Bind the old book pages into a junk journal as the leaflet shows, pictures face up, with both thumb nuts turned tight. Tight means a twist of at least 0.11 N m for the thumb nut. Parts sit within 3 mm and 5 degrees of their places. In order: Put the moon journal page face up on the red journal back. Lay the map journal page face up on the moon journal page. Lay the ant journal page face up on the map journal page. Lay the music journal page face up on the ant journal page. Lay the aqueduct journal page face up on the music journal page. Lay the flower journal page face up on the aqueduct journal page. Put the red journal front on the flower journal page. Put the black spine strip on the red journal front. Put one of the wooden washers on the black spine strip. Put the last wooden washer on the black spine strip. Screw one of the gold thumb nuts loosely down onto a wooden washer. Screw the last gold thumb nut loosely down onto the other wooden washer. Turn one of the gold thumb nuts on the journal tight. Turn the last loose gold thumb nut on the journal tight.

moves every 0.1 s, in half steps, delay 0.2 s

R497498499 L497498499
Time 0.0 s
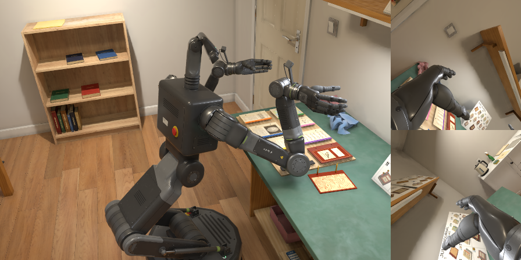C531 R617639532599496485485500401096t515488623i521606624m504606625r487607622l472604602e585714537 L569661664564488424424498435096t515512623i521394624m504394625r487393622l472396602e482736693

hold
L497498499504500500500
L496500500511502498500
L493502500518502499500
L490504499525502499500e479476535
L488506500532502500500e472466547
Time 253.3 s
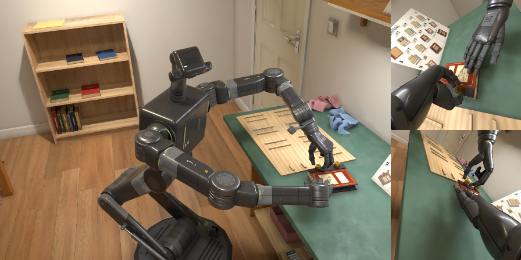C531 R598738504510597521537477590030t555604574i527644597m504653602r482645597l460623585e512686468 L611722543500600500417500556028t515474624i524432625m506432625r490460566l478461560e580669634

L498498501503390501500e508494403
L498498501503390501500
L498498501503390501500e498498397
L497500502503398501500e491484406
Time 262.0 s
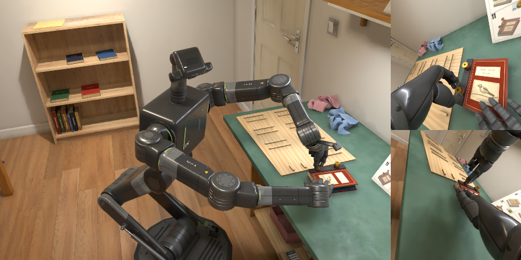C531 R598738504510597521537477590030t555604574i527644597m504653602r482645597l460623585e511686468 L611722542500600500436500423017t515470625i524438625m506438625r490460566l479461559e579661599

Lr500500497l501500497
L501498502500504500500t500495499i500501500m500499500
L501498502499522498500t501495499m500500499r500500497l501499497e499478514
L501498502499546498500t501494498i500503499m500501499r500500497e499464531
Rm501477519 L501498502500574500500t501493498l500500498
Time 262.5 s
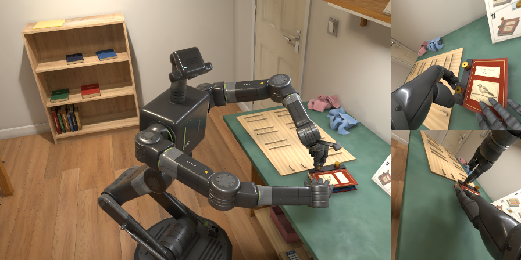C531 R598739504510597521537477590030t555604574i527644597m504654602r482645597l460623585e511686468 L611722542499600500435500424015t515468624i523438625m506440625r490460563l479461557e579661599

L501498502500596500500t500492498m500502499r500500497l500500498
L501498502500604500500t500491497i499503499m500503499l500500498
L501498502500608500500t500490497r500499497l500499498
L503498501500610500500i499504499m500504499l500499498
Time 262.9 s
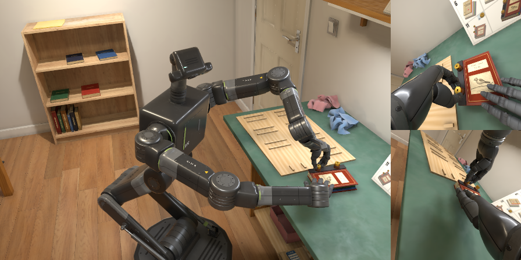C531 R598738504510597521537477590030t555604574i527644597m504653602r482645597l460623585e512686468 L611722542500600500408500460014t516468624i524439625m506440624r490460560l479460554e580656609

L502498499499608498500r500499498e495516594
L500498500497604499500l500499499
L500498500498598501500t499490497r500499499l500499499
L502498499498592501500e493516543
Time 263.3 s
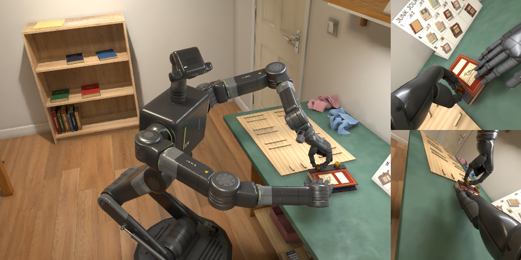C531 R598738504510597521537477590030t555604574i527644597m504653602r482645597l460623585e512687468 L611722542500600501406499534013t516468624i523440625m506440624r490459557l478459552e580659628

L499498498497584499500
Rm500478518 L499498498497580499500r499499499
L499498498499580498500e505544501
L501498497500580500500e509566488
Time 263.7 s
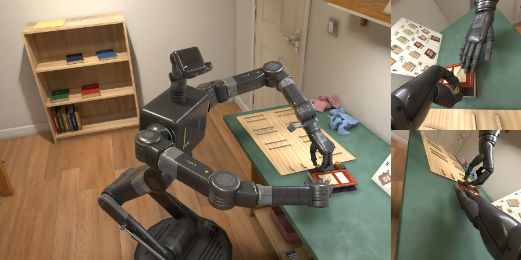C531 R598738504510597521537477590030t555604574i527644597m505653602r482645597l460623585e512686468 L611722542500600500451499587013t516468624i523439625m506440624r490458557l478458551e578663638

L499498498500584500500e511572471
L499498498500592500500
L499498498498596501500
L496498498498582501500
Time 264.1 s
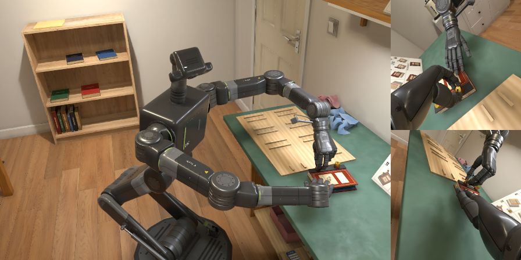C531 R598738504510597521537477590030t555604574i527644597m504653602r482645597l460623585e511687467 L611722542500600501498499600013t516468624i523439625m506440624r490458556l478458551e580673636

L496498498500562500500
L496498498502534499500
Rm500479518 Lt499494498i500502499m500503499
L497498499500502500500t500498500i500501500m500501500
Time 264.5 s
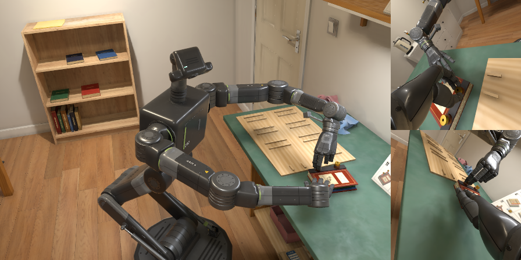C531 R598738504510597521537477590030t555604574i527644597m505653602r482645597l460623585e511686468 L611722542500600499554501584013t516468624i523440625m506440624r490458556l478458551e582678622

Lt500501500i500499500m500499500
Lt500501500i500498500m500498500
Lt500501500i500497500m500497500
Lt500502500i500497500m500497500
Lt500504500i500495500m500495500r500501502l500501501
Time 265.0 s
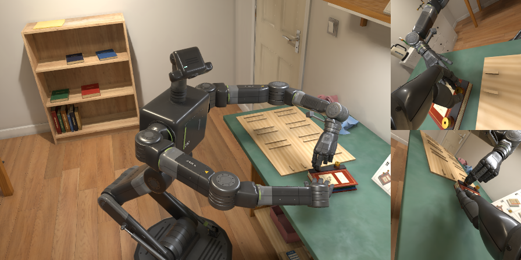C531 R598739504510597521537477590030t555604574i527644597m504653602r482645597l460623585e511686468 L611722542500600499556501583016t515470624i523439625m506439625r490458556l478458551e582678621

Lt500505500m500495501r501503503l501503503
Lt500503500i500496501r500502506l500501504
Lr500501504l501501503
L499498498500494500500i500499500m500499500r500500503l500499504
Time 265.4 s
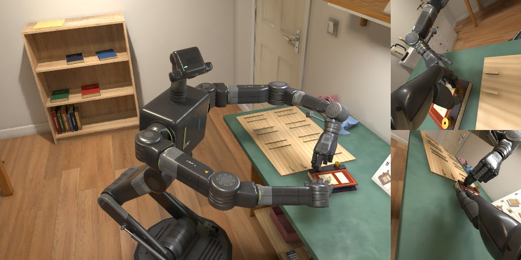C531 R598739504510597521537477590030t555604574i527644597m504653602r482645597l460623585e511686468 L611722542500600499556501583025t515474624i523434625m506434625r490459558l478459552e582678621

L500498500502472499500r500500502l501501505
L500498500502448499500r500500502e495490551
L499498503500424500500r500500502
L498498501500408500500r500500502
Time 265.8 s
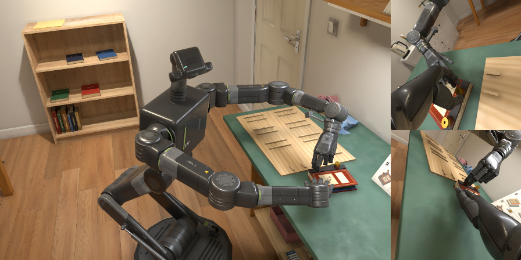C531 R598739504510597521537477590030t555604574i527644597m504654602r482645597l460623585e511686468 L611722542500600500550500587028t515475624i523432625m506432625r490460562l478460557e582678623

L500498500497406499500r500500502e488470558
L499498498497410499500
L497498499498414501500
L497498499500416500500
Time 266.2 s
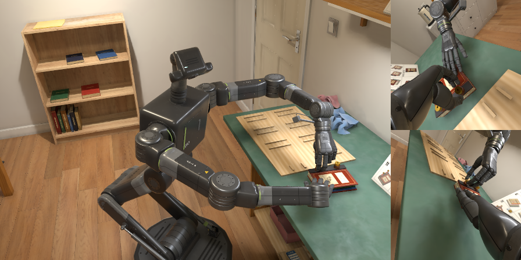C531 R598738504510597521537477590030t555604574i527644597m504653602r482645597l460623585e511686467 L611722542500600500486500599028t515475624i523432625m506432625r490460565l479461559e579672638

L500498500500416500500
L500498500500408500500
L500498500500402500500
L499498498500396500500
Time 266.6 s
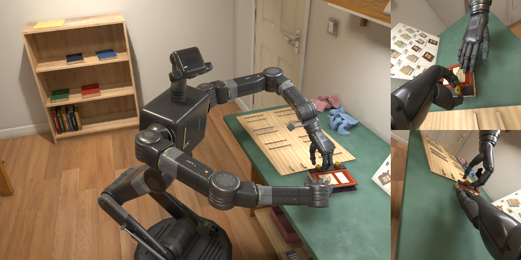C531 R598739504510597521537477590030t555604574i527644597m504653602r482645597l460623585e511687468 L611722542500600500439500579028t515475624i523432625m506432625r490460565l479461559e579668638

L502498499500392500500
Rm500478519 L500498500500390500500
L498500501502390499500e505498397
L497500499503390501500
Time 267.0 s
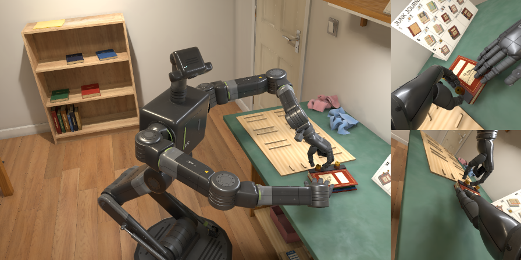C531 R598739504510597521537477590030t555604574i527644597m504653602r482645597l460623585e512687468 L611722543500600499401500512028t515475624i523432625m506432625r490460565l479461559e581667623

L497500499503394501500e491488398
L496500500501408502500e486472413
L497496502501428502500e485468435
L497496502501458502500
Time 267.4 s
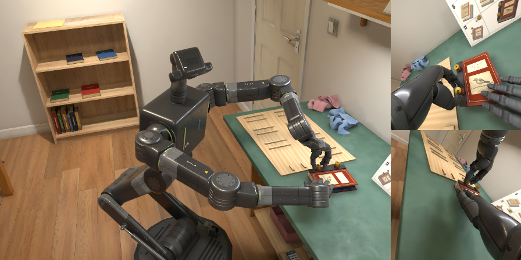C531 R598739504510597521537477590030t555604574i527644597m504654602r482645597l460623585e511686468 L611722542501600499419500441028t515475624i523432625m506432625r490460566l479461559e581664604

hold
hold
hold
L500500500t500495500i500504500m500505500
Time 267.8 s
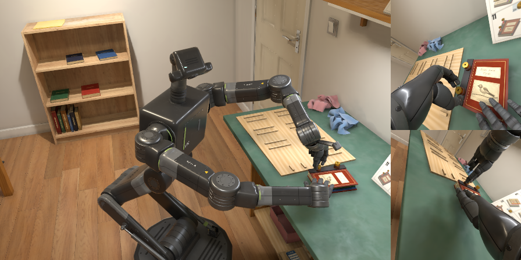C531 R598739504510597521537477590030t555604574i527644597m504654602r482645597l460623585e511687468 L611722543500600500436500423028t515475624i523432625m506432625r490460566l479461559e580662599

Lt500490500i500509500
Rm501477519 Lt500495500i500507500m500505500
Lt500496500m500505500
Lt500498499i500499500m500501500
Lt500494498i500502499m500502499r500499499l500500499
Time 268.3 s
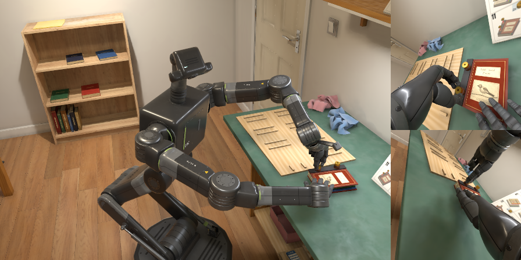C531 R598739504510597521537477590030t555604574i527644597m504654602r482645597l460623585e511686467 L611722542500600500436500423017t515470625i524439625m506437625r490460566l479461559e580662599

L501498502500510500500m500500499r500500497l500500497e499484505
L501498502500532500500m500502499e498468517
L501498502500558500500t500494499r500500497
L501498502500584500500t500493498i499502500r500500497l501499498
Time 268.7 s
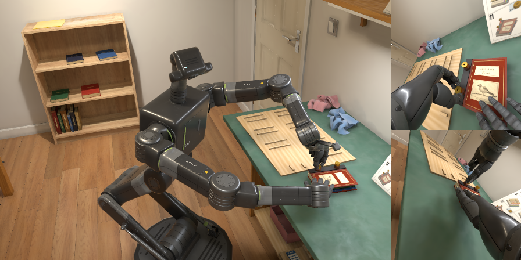C531 R598739504510597521537477590030t555604574i527644597m504653602r482645597l460623585e511687467 L611722542500600500432500426015t515469624i524439625m506438625r490460564l479461558e579661599

L501500502500600500500t500491498i499503500m500503499l501499498
L501498502500606500500t500490498r500500497l501499498
L501498502500608500500t500489497i500503499m500504499l500499498e500504599
Rm501478519 L501500502498610501500t500488497i500504499r500499497l500500498
